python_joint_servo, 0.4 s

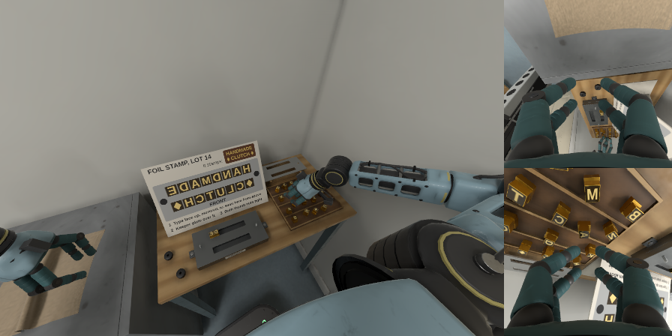R joints 96 104 -121 127 72 -43 -88, 390 -361 923, 43 20 -88, -42 91 1, 20, tips 19 -18 131, 19 18 131, -19 18 131, -19 -18 131. L joints 109 71 -114 110 -70 77 19, 420 263 1019, -8 -28 -96, 96 -27 0, 33, tips 19 25 131, 19 -24 131, -19 -24 131, -19 24 131. Torso joints 754. Base. Head -28 45. Camera 123 -39 1457, 62 -34 -71, -48 -88 0
right.servo_j([1.676, 1.823, -2.109, 2.225, 1.265, -0.753, -1.542])
right.gripper.move(0.020)
right.move_thumb(0.019, -0.018, 0.131)
right.move_index(0.019, 0.018, 0.131)
right.move_middle(-0.019, 0.018, 0.131)
right.move_ring(-0.019, -0.018, 0.131)
left.servo_j([1.899, 1.244, -1.983, 1.926, -1.225, 1.337, 0.328])
left.gripper.move(0.033)
left.move_thumb(0.019, 0.025, 0.131)
left.move_index(0.019, -0.024, 0.131)
left.move_middle(-0.019, -0.024, 0.131)
left.move_ring(-0.019, 0.024, 0.131)
torso.move(0.754)
base.move(0.000, 0.000, 0.000)
head.move(-0.497, 0.785)

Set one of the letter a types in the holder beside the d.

right.servo_j([1.666, 1.830, -2.110, 2.215, 1.248, -0.746, -1.525])
right.move_ring(-0.019, -0.018, 0.130)
left.servo_j([1.900, 1.244, -1.983, 1.927, -1.226, 1.337, 0.329])
left.move_thumb(0.019, 0.024, 0.131)
